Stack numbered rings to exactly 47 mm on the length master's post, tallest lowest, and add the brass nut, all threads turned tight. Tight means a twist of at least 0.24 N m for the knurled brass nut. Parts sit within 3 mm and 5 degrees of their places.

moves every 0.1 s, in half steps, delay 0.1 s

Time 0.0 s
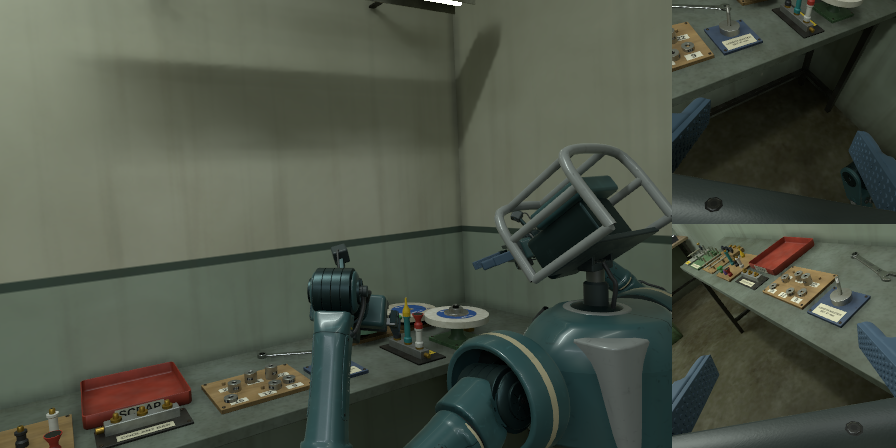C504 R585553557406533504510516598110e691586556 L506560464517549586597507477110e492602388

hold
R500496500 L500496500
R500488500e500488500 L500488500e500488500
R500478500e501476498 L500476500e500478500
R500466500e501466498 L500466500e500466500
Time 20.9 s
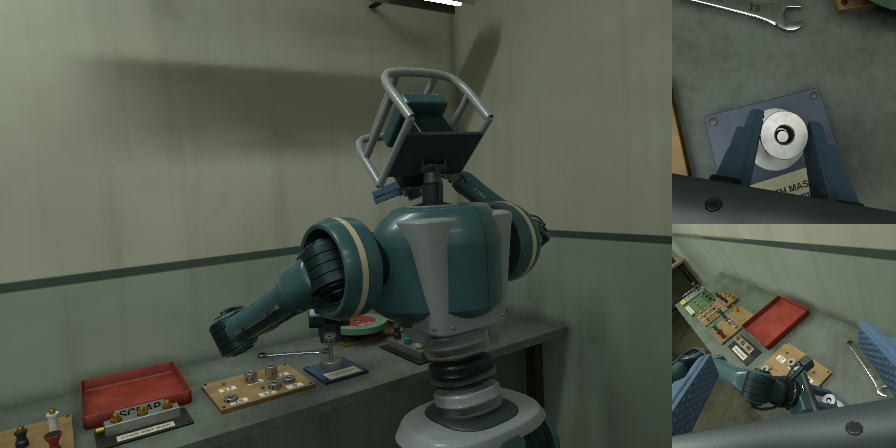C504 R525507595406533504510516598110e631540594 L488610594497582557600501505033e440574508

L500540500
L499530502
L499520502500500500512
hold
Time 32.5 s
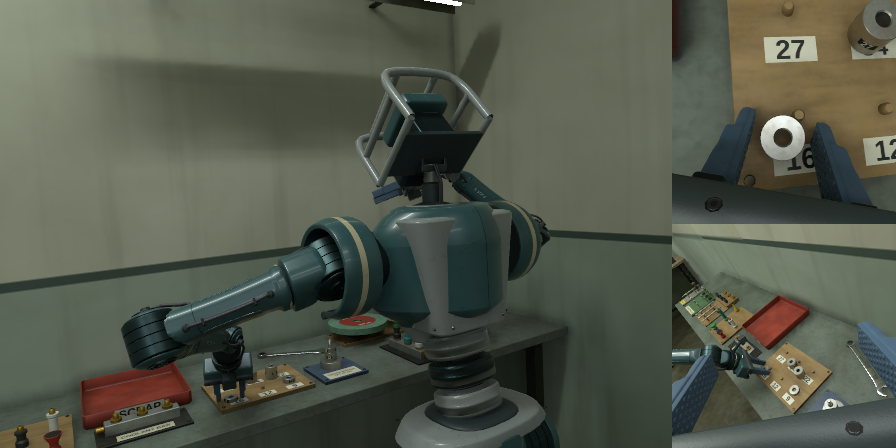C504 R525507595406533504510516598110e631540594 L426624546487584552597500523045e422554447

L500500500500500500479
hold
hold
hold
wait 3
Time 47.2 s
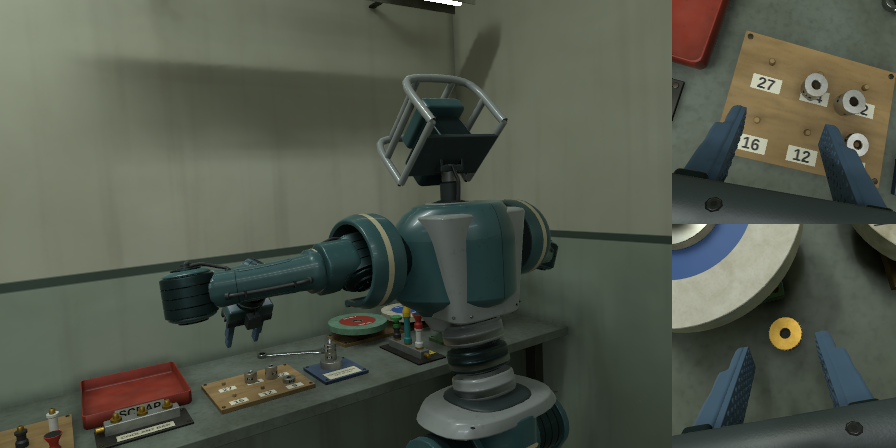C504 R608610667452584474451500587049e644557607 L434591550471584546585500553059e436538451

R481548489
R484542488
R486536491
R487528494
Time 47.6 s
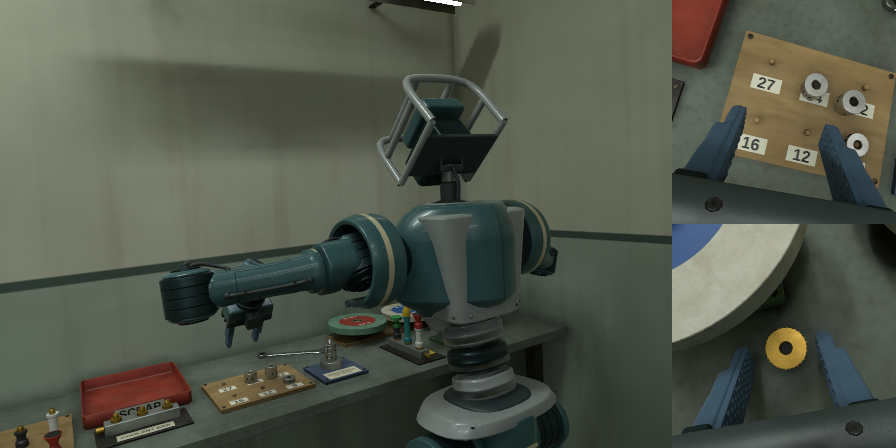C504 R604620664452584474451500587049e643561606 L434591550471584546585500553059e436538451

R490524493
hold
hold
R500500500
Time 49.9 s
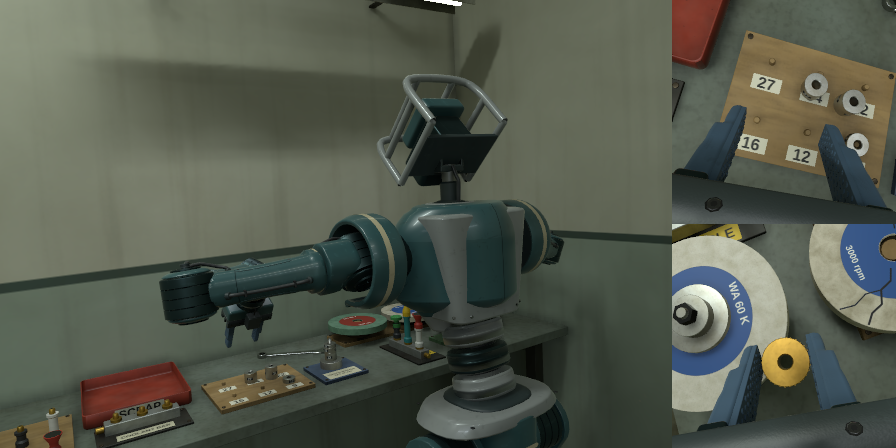C504 R588587664449584483468500595035e647551606 L434591550471584546585501553059e436538451

R407464466499518502500
R405474458499518502500
R406482455499520502500
R407488453499520502500
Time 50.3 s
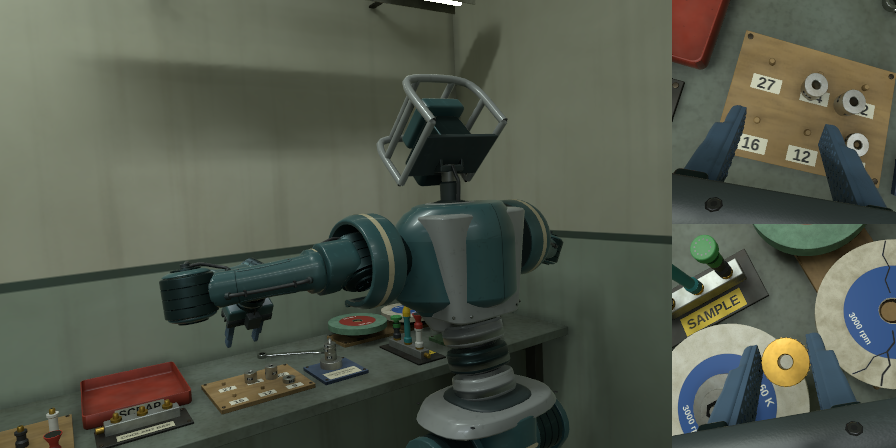C504 R567581656447584490482500598035e646552607 L434591550471584546585501553059e436538451

R410492452500518500500
R409494449500516500500
R407494448499516502500e464508518
R409494449499516502500
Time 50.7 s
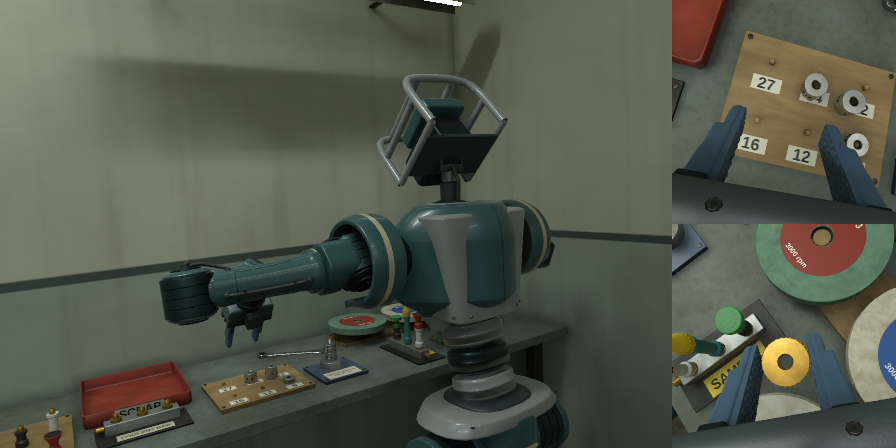C504 R547580645446584498495500600035e640554610 L434591550471584546585501553059e436538451

R410496448498518499500
R413500445498518499500
R416504439499518502500
R422510436499516502500
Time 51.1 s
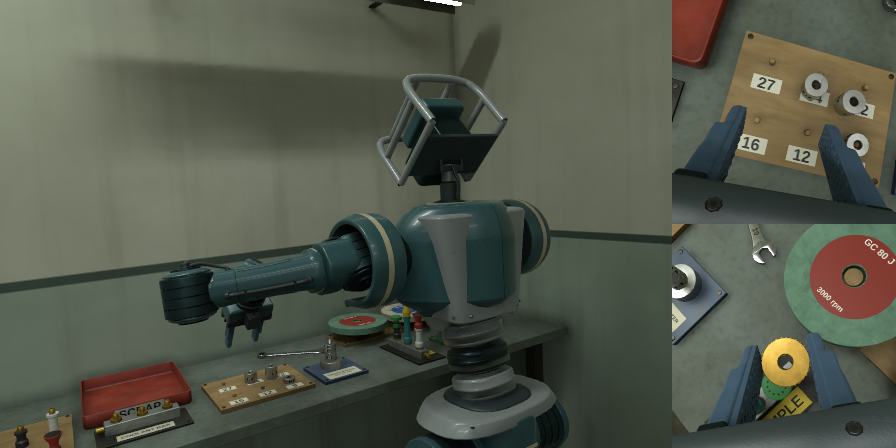C504 R528580633446584505509500600035e627558615 L434591550471584546585501553059e436538451

R425516430500512500500
R429522426500510500500
R435526422500508500500
R439532419500508500500
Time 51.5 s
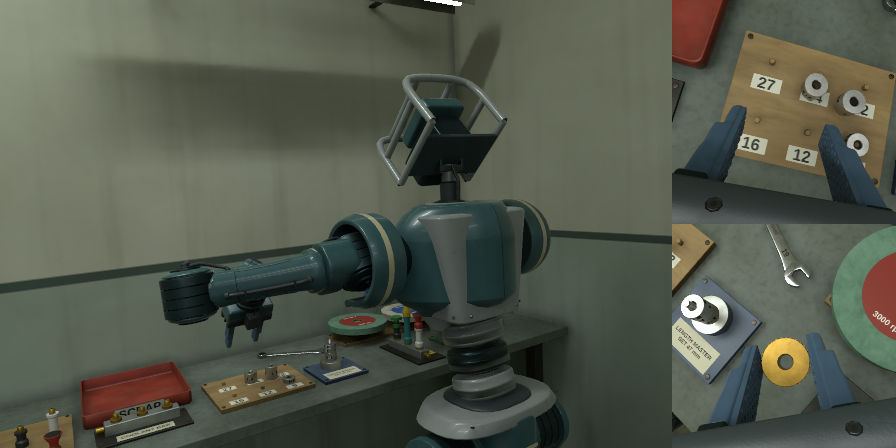C504 R512585617446584510517500599035e612563616 L434591550471584546585501553059e436538451

R441534420500508500500
R445532425499508502500
R451530427497508501500
R459526438498506499500
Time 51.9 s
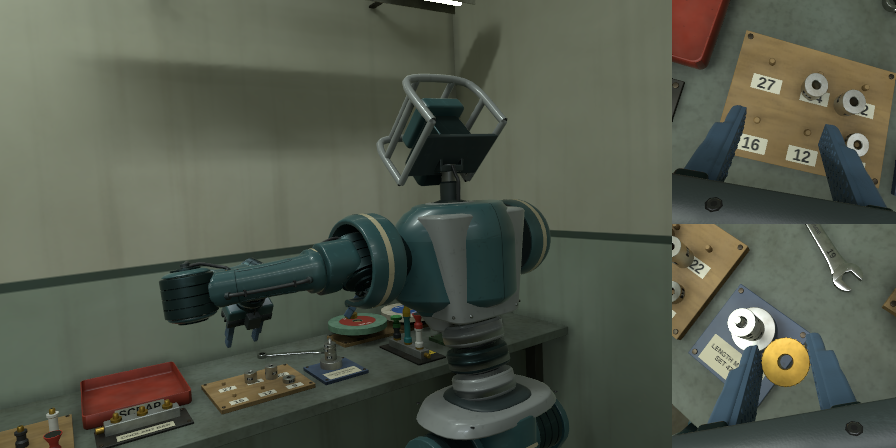C504 R499592600447584513523500597035e597570613 L434591550471584546585501553059e436538451

R468520451500506500500
R475514464
R483510476500502500500
hold
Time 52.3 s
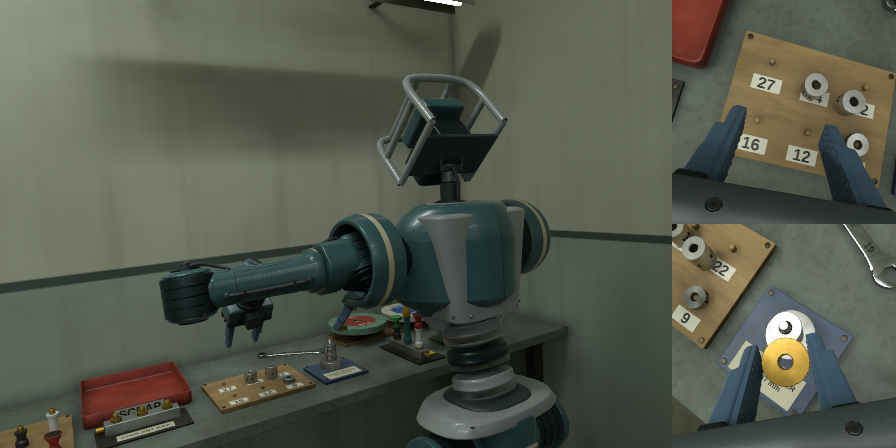C504 R493596592447584514526500596035e589572610 L434591550471584546585500553059e436538451

R499502497
hold
hold
R488504506
R474508512
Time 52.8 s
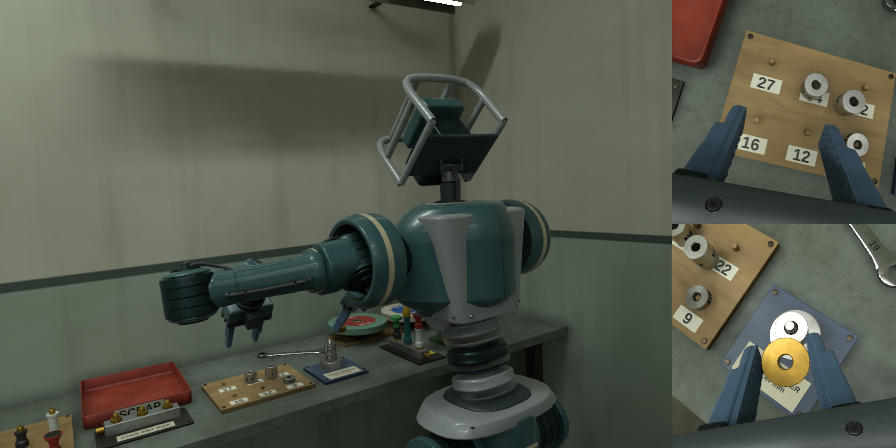C504 R493596591447584514527500596035e588573610 L434591550471584546585500553059e436538451

R468512516
R471512515
R480514510
R490516506
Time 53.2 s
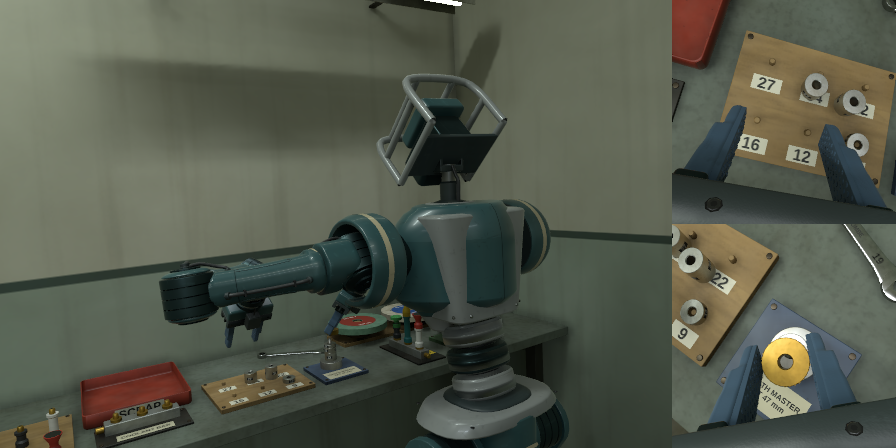C504 R486599595448584514526500596035e584573609 L434591550471584546585501553059e436538451

R497514501
R500512500
R500512500
R500510500
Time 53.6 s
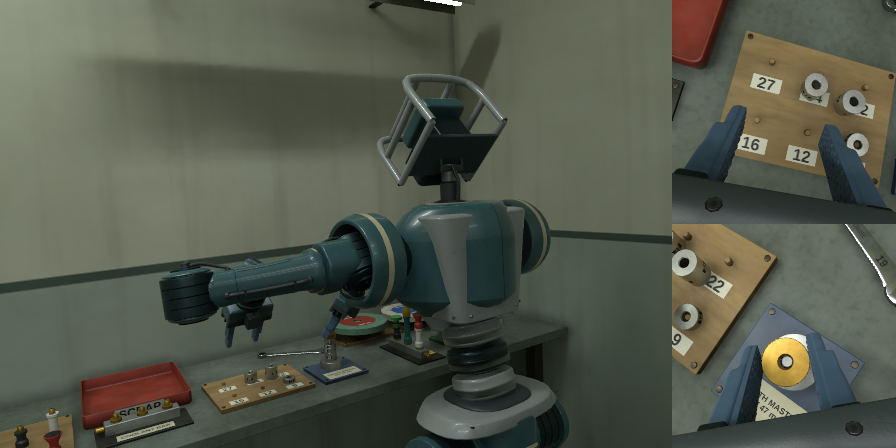C504 R486602595447584514526500596035e584574608 L434591550471584546585500553059e436538451

R500510500
R500510500
hold
hold
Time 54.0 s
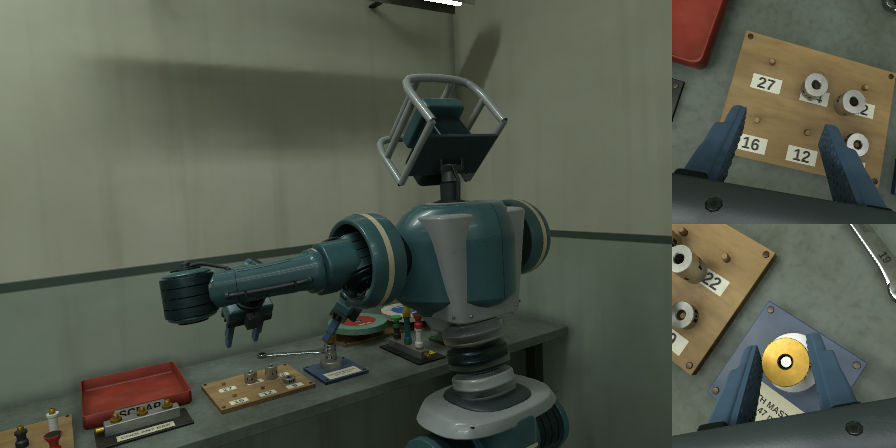C504 R486604595447584514526500596035e585575608 L435591550471584546585500553059e436538451

R500504500500500500511
hold
hold
hold
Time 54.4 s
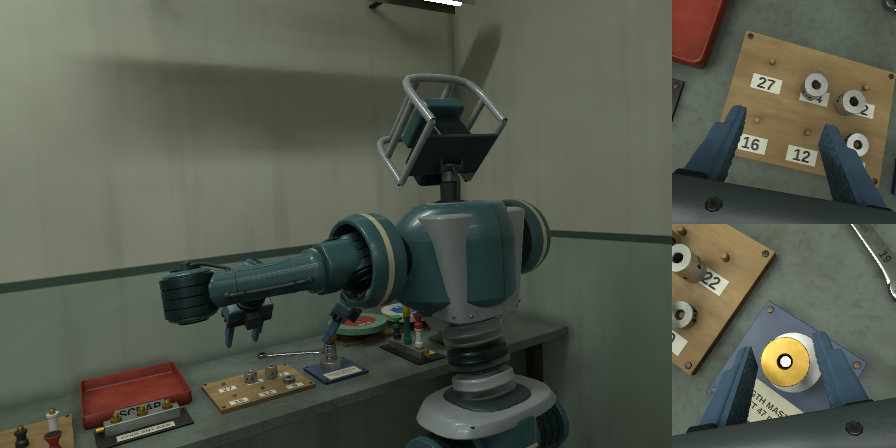C504 R486604595447584514526500596046e585575608 L434591550471584546585500553059e436538451

hold
R500502500499500493500
R502502501496500485500
R503502499493500477500
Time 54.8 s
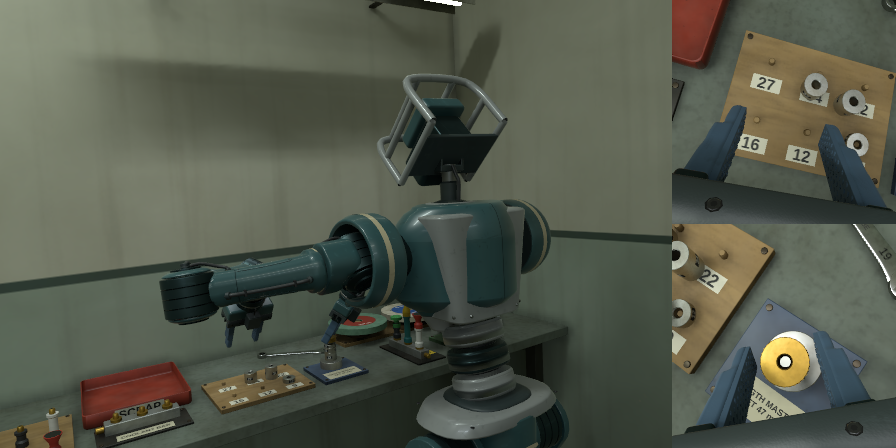C504 R486605595452587513526500596046e582574608 L434591550471584546585500553059e436538451

R503502499492500470500
R503504499492500467500
R504504500492500467500
R504502500492500465500
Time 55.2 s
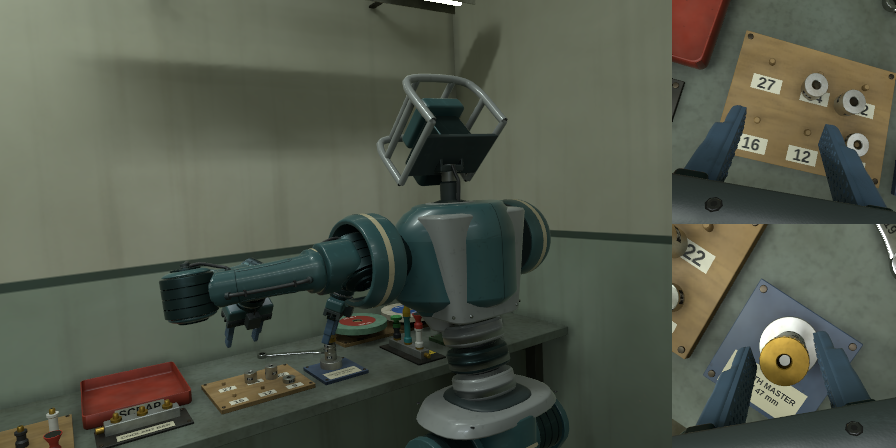C504 R486606595474596507526500596046e572568607 L434591550471584546585501553059e436538451

R504500500492500467500
R504500497493500474500
R503500499494500480500
R502500501496500485500
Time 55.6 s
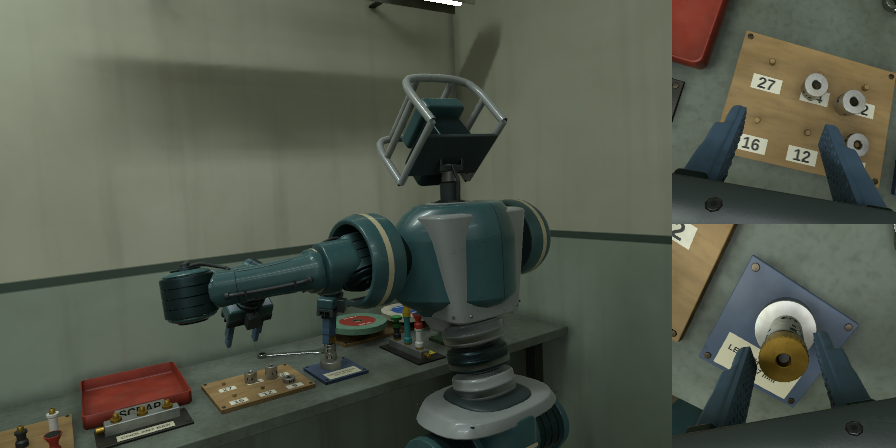C504 R487606594495600501526500596046e563564604 L434591550471584546585501553059e436538451

R502500501498500490500
hold
R500500500501500498500
hold
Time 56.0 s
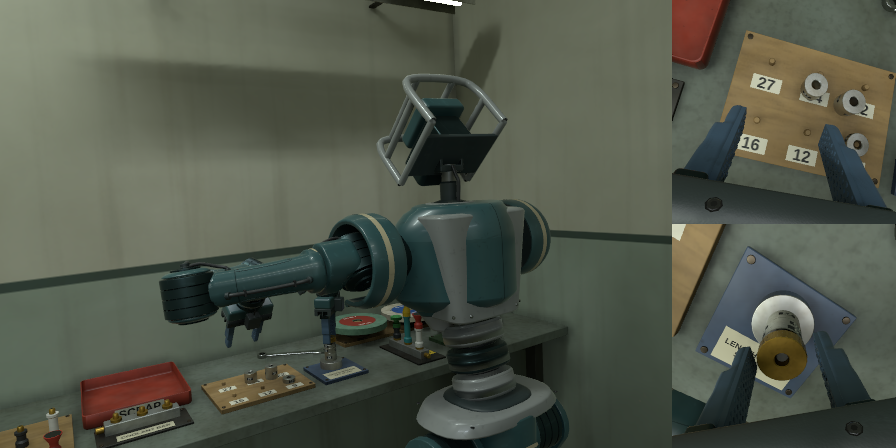C504 R488606595500600501526500596046e561562603 L435591550471584546585500553059e436538451

hold
R498500499500458500500
R499500497500414500500
R500500500500400500500
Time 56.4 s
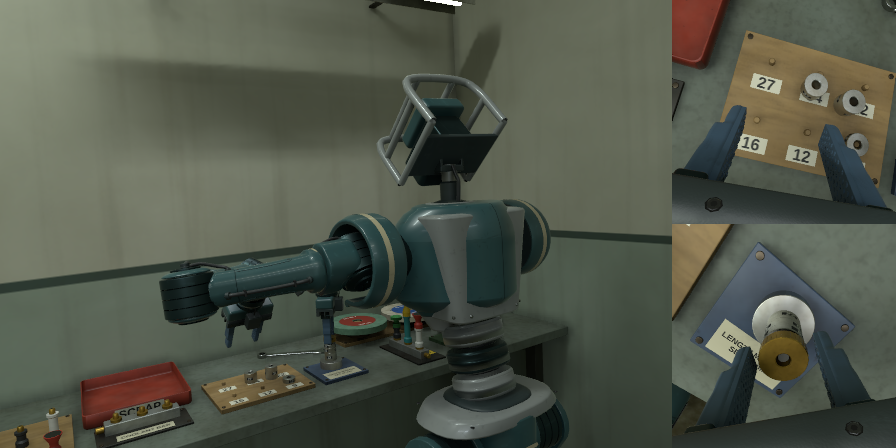C504 R487605594500600501494499600046e561560604 L434591550471584546585500553059e436538451

R500500500500400500500
R500498500500400500500
R501500498500398500500
R500500500500400500500e501494503
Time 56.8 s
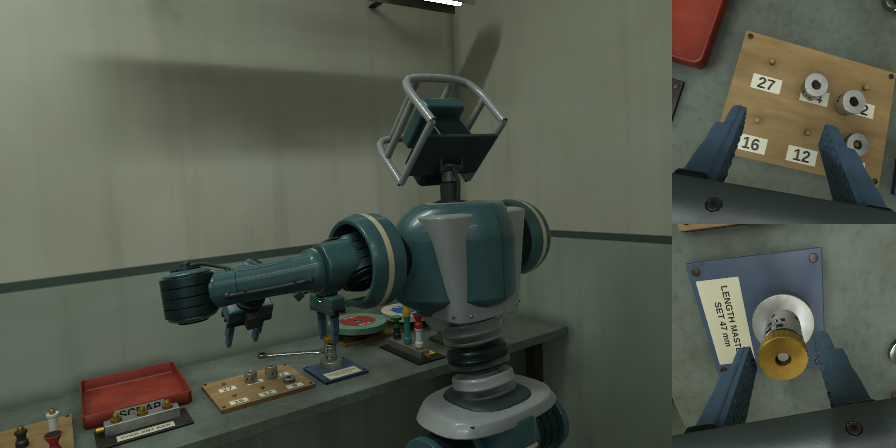C504 R487605594500600500427500568046e561556606 L434591550471584546585500553059e436538451

R500500500500398500500
R499500497500398500500
R500498500502406501500
R500498500500442500500
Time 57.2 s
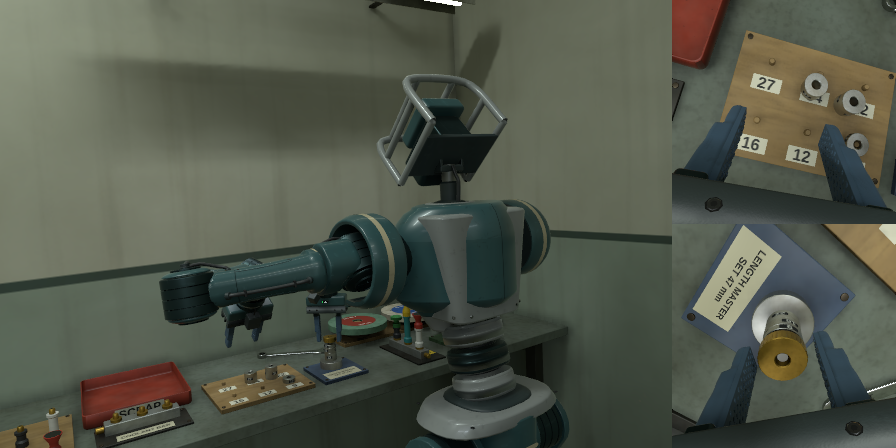C504 R487605594500600500400500499046e561554607 L434591550471584546585500553059e436538451

R500500500500480500500
hold
R500500500500500500480
hold
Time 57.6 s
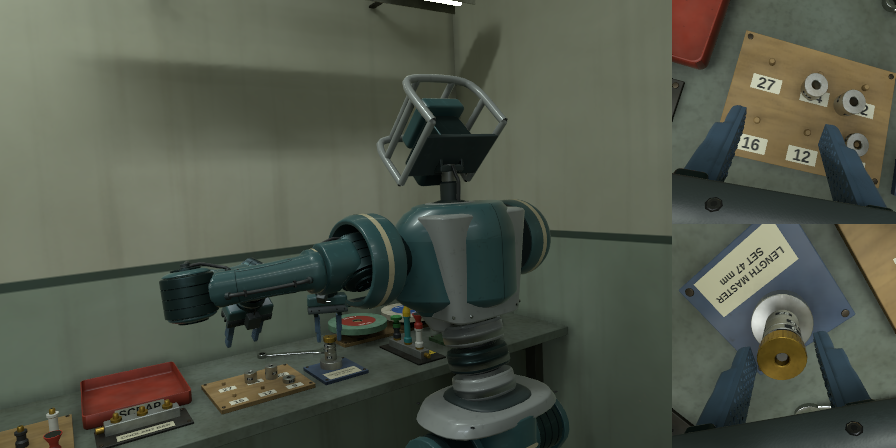C504 R487605594500600500401500490046e561554607 L434591550471584546585500553059e436538451

hold
hold
hold
hold
R498500499499508502500
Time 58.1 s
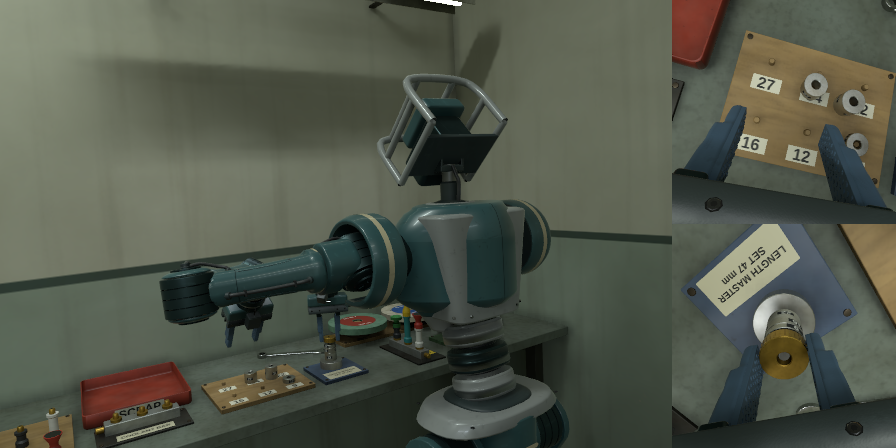C504 R488605594500600500401500490035e561554607 L435591550471584546585501553059e436538451

R498500499499544502500
R498500499500582500500
R498500499499600502500
R498500499499602502500
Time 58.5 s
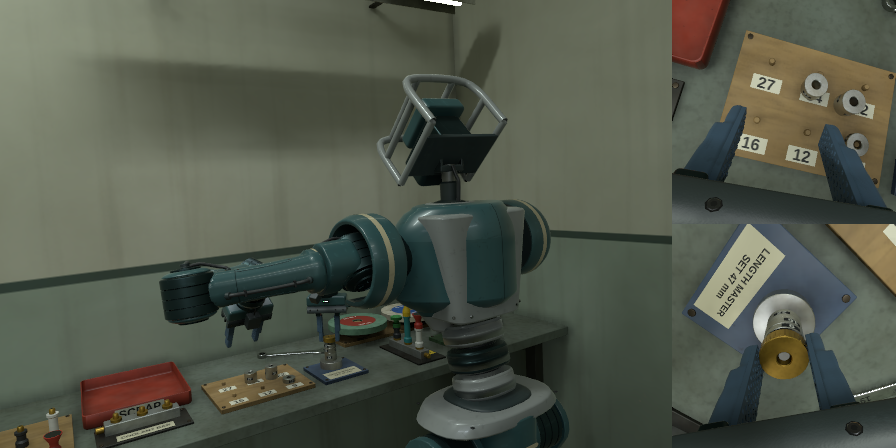C504 R488605594500600500405500532035e561555606 L435591550471584546585501553059e436538451

R498500499500600500500e497518492
R498500499499600502500
R498500499499602502500
R498500499500602500500
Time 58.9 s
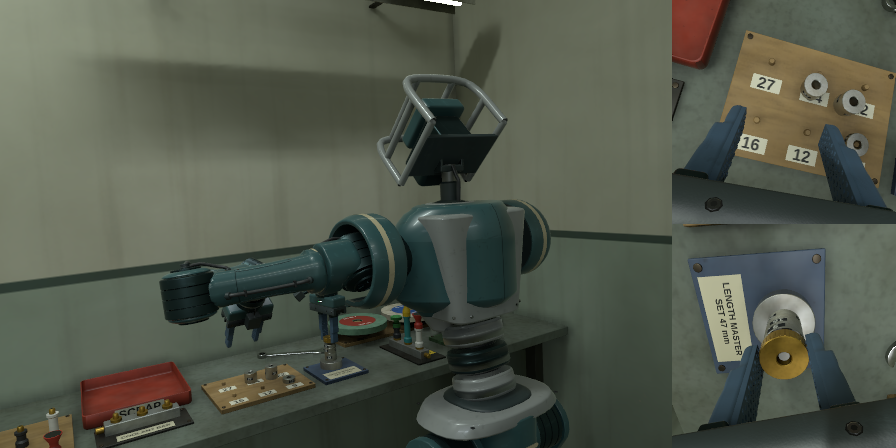C504 R488605594500600500454500589035e561559605 L434591550471584546585500553059e436538451

R498500499499602502500
R498500499499600502500e501524489
R499500497500600500500
R497500496497602501500 L500500500
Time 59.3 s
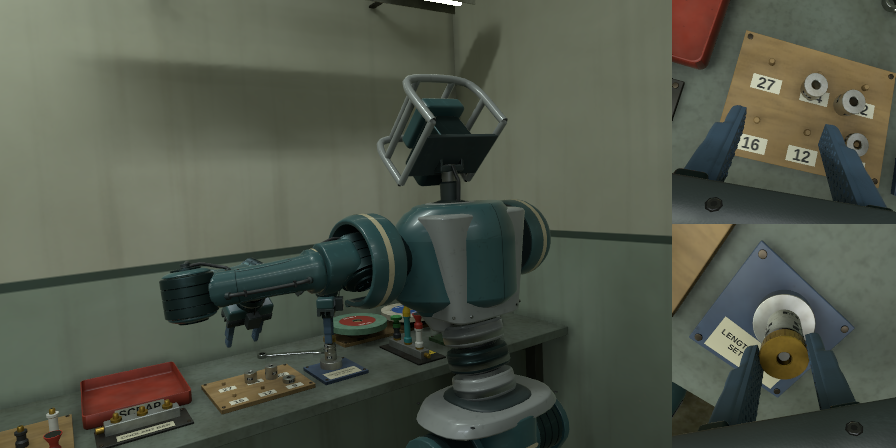C504 R488605594500600501529499596035e561563603 L434591550471584546585500553059e436538451

R497500496497602501500
R497500496499602502500
R497500496499602502500e499506497
R497500496497600501500
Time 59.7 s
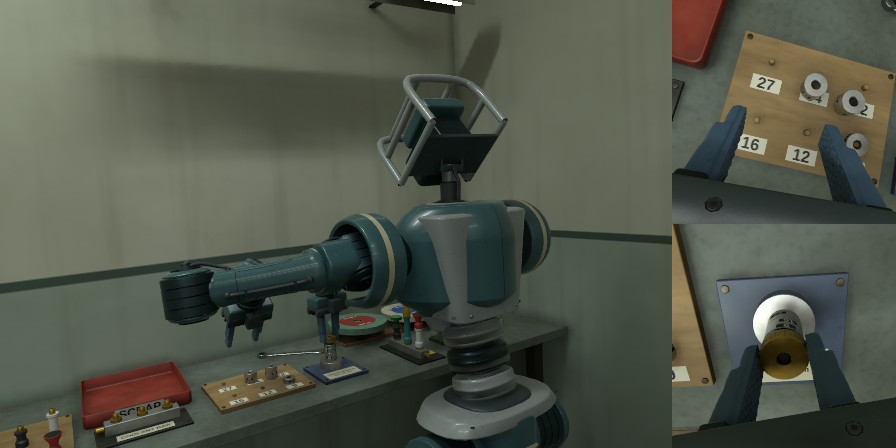C504 R488606594500600501588499547035e560565601 L435591550471584546585501553059e436539451

R497500496497602501500e500498500
R497500496499600502500
R497502496499600502500e500500500
R497502496499600502500e499498502
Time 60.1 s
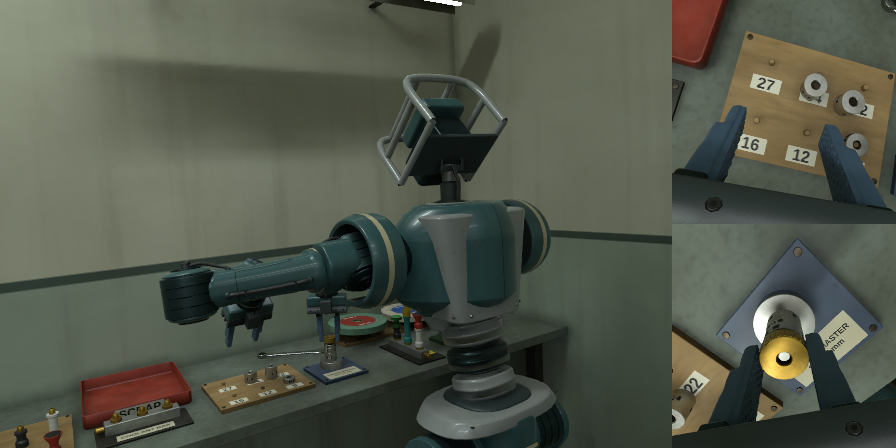C504 R488606594501600501596499473035e560566601 L435591550471584546585501553059e436538451

R495502496499602502500
R495502496499594502500
R495502497499558502500
R495502497499520502500
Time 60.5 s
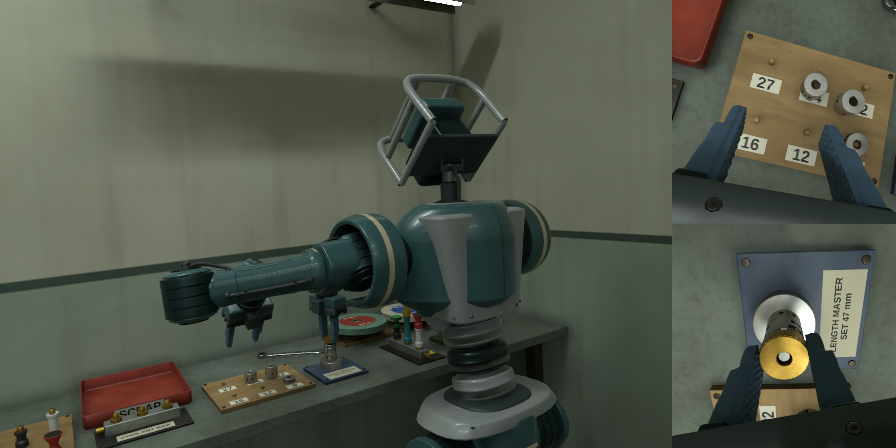C504 R488606594501600501555500417035e560567600 L435591550471584546585501553059e436538451

hold
hold
R498500499500500500500
hold
hold
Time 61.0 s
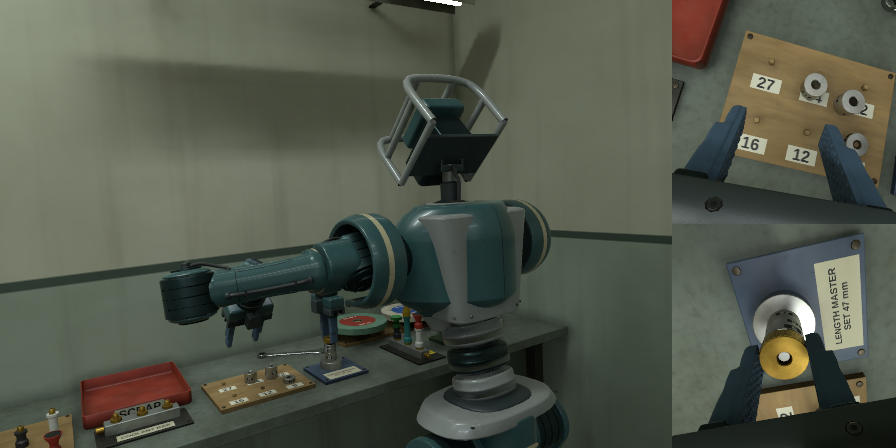C504 R488606594501600501551500414035e560567600 L435591550471584546585501553059e436538451

hold
R500500500500500500500
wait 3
R500500500500500500511
hold
hold
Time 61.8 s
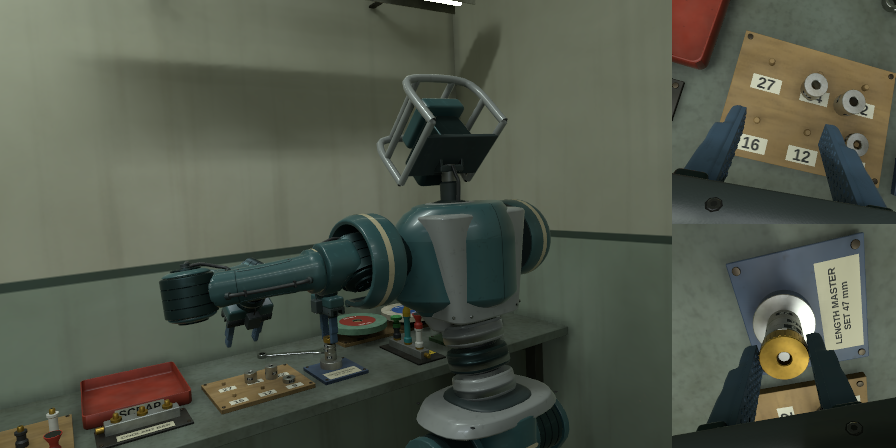C504 R488606594501600501551500414045e560567600 L434591550471584546585500553059e436538451

hold
R500500500499488502500
R496500498499448502500
R496502498499412502500
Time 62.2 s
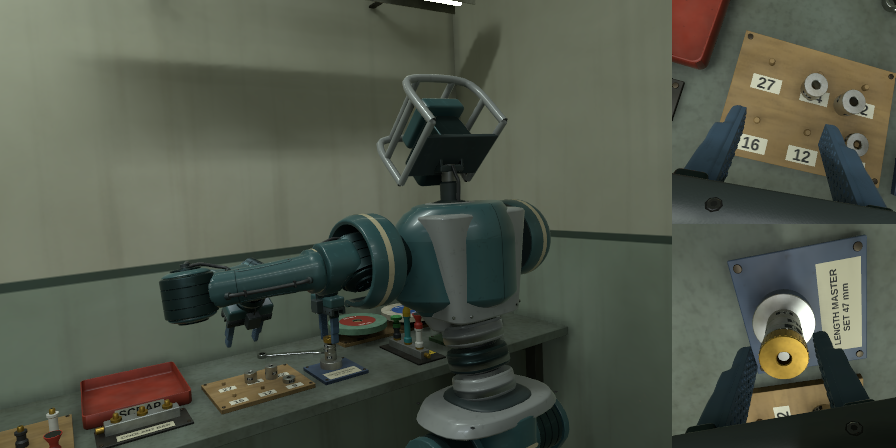C504 R488606594500600500565500424046e560566601 L435591550471584546585500553059e436538451

R498502499500398500500
R500500500502396501500
R500500500502394501500
R502500501500394500500
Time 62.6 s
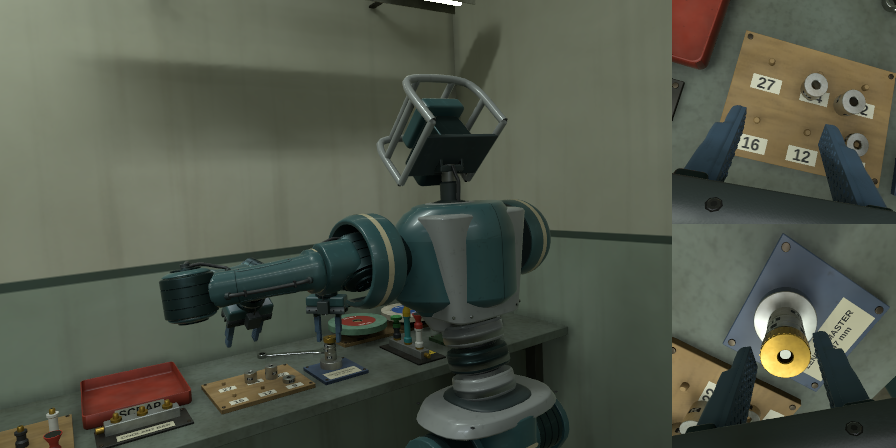C504 R487606594500600501600500494046e561562603 L434591550471584546585500553059e436538451

R500500500500396500500
R500500500500396500500
R500498500500394500500
R500500500500394500500e500490504
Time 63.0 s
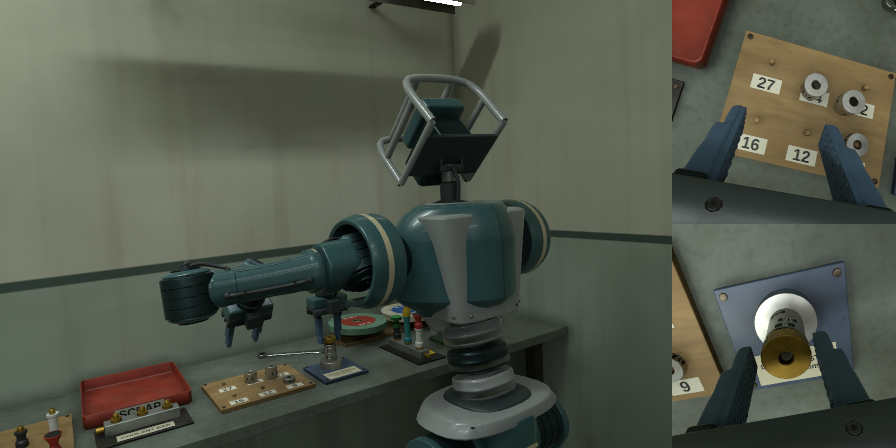C504 R487606594500600500574500567046e561558605 L434591550471584546585500553059e436538451

R500500500502394501500
R500500500502396501500
R502500501500396500500
R501500503500394500500
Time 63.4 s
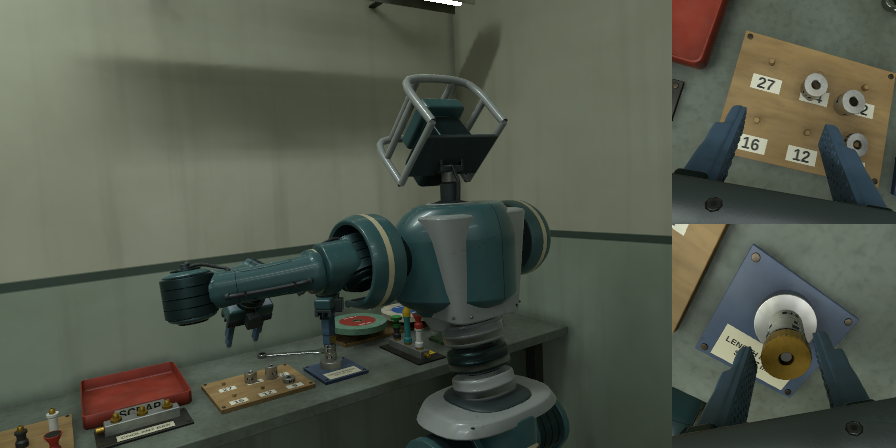C504 R487606594500600501503499600046e561555606 L434591550471584546585500553059e436539451

R500500500500394500500
R500500500500396500500
R500500500500394500500
R500500500500396500500
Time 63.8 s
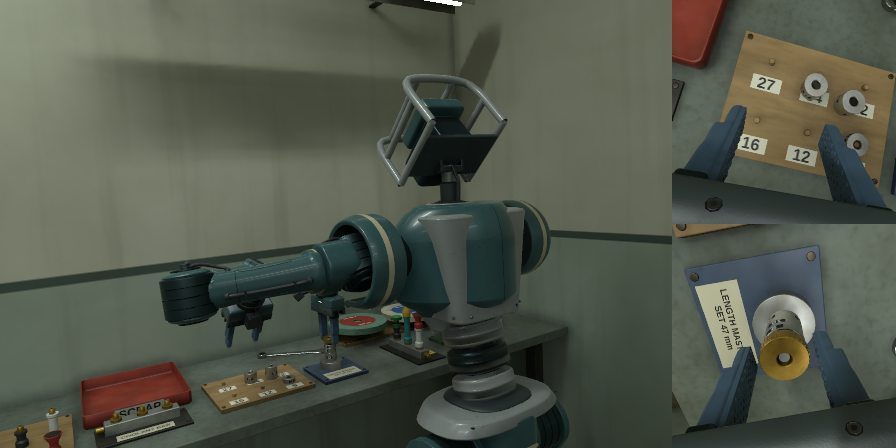C504 R488606594500600500430500571046e561552607 L434591550471584546585500553059e436539451

R500500500502394501500
R500500500502394501500
R500500500500394500500e500498500
R500500500500396500500
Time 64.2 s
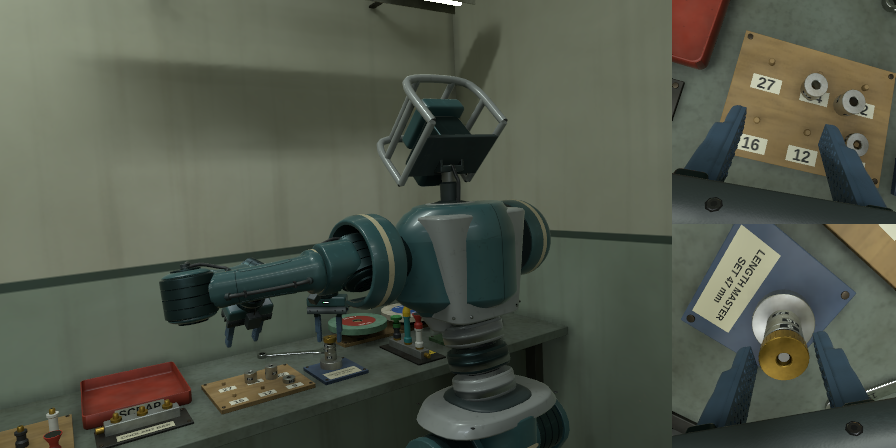C504 R487606594500600500400500499046e561550608 L434591550471584546585500553059e436538451

R500500500500394500500
R500500500500394500500
R500500500500394500500
R500500500500402500500
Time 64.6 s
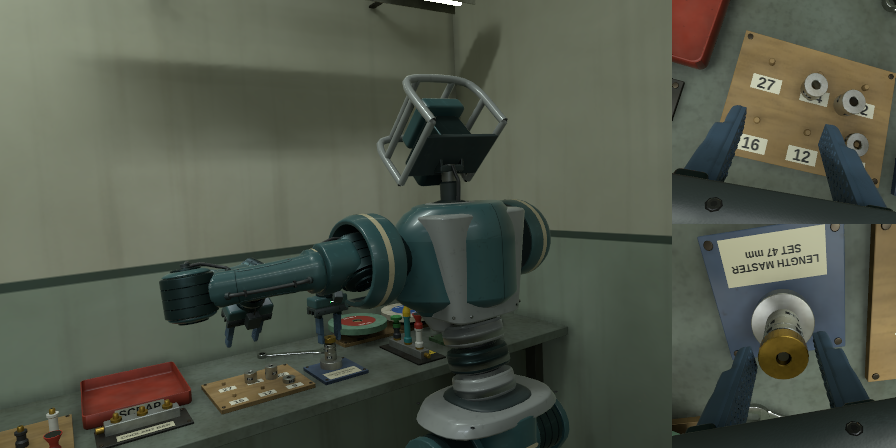C504 R488606594500600500432500427046e561548608 L434591550471584546585500553059e436538451

R500500500502444501500
hold
R500500500500498500500
R500500500500500500481
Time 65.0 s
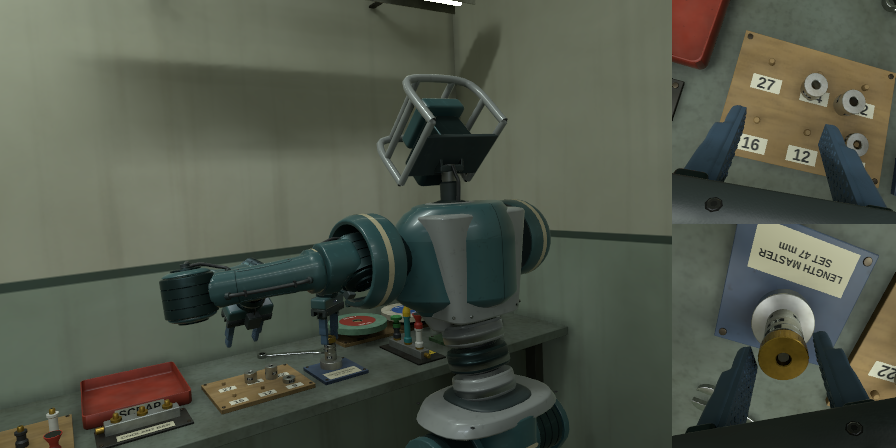C504 R488606594500600500452500412046e561547608 L435591550471584546585500553059e436538451

hold
hold
hold
R500500500500510500500
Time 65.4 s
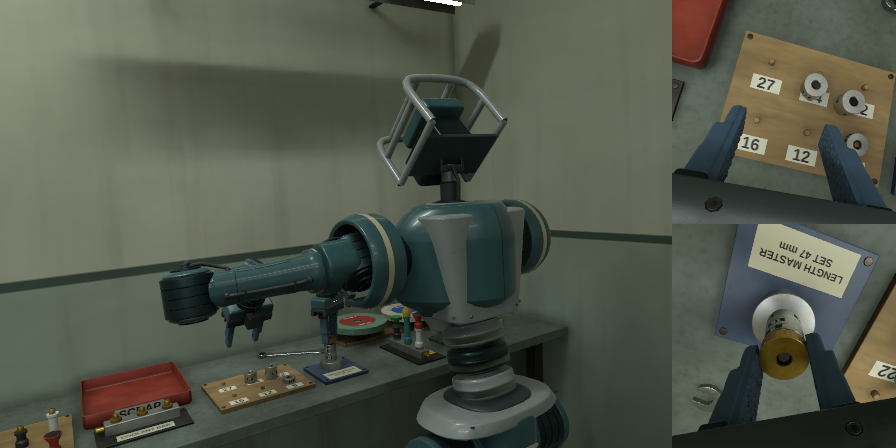C504 R488606594500600500452500412035e561547608 L434591550471584546585500553059e436538451

R500500500498550499500
R500500500498588499500
R500500500500602500500
R500500500500606500500
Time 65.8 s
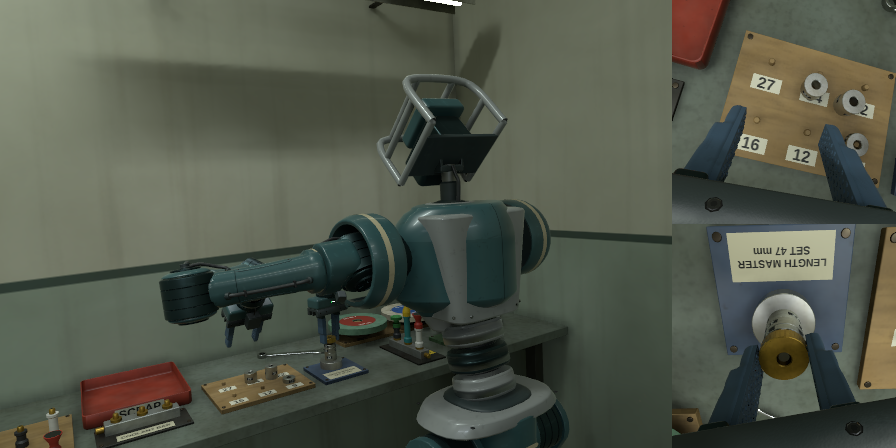C504 R488606594500600501413500451035e561548608 L434591550471584546585500553059e436538451

R500500500498606499500
R500500500498608499500e502516496
R500500500499606502500
R500500500500608500500
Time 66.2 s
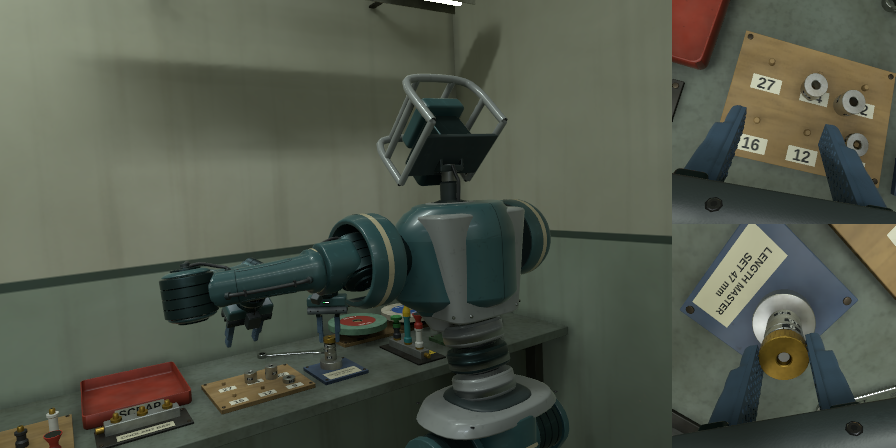C504 R488606594500600500404500529035e561551608 L434591550471584546585500553059e436538451

R500500500500606500500
R500500500499606502500
R500500500499606502500
R500500500500606500500
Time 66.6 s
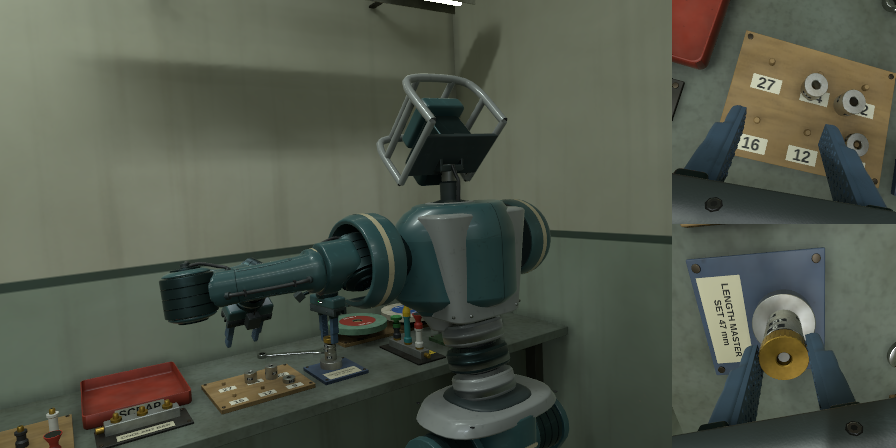C504 R488606594500600500456499590035e561553607 L434591550471584546585500553059e436538451

R500500500500606500500
R500500500499606502500
R500500500498606499500e501520494
R500500500498604499500
